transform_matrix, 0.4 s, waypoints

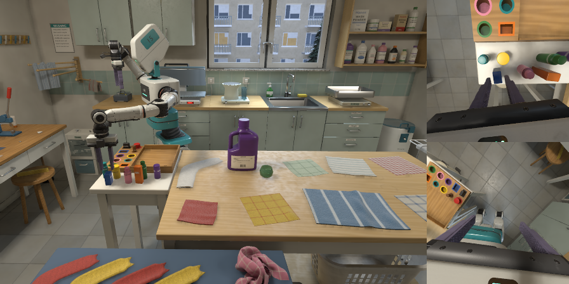R 293 -84 386, 0 0 -100, 0 -100 0, 128. L 511 538 94, 0 0 -100, -92 39 0, 39. Base. Camera 620 1790 681, -46 -81 -37, -87 49 0
right matrix: 1.000 0.000 0.000 0.293 0.000 -1.000 0.000 -0.084 0.000 0.000 -1.000 0.386; gripper: 0.128
left matrix: -0.391 -0.920 0.003 0.511 -0.920 0.391 0.001 0.538 -0.002 -0.003 -1.000 0.094; gripper: 0.039
base: 0.000 0.000 0.000

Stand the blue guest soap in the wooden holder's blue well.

left matrix: -0.411 -0.911 0.009 0.512 -0.911 0.411 -0.003 0.537 -0.001 -0.009 -1.000 0.047
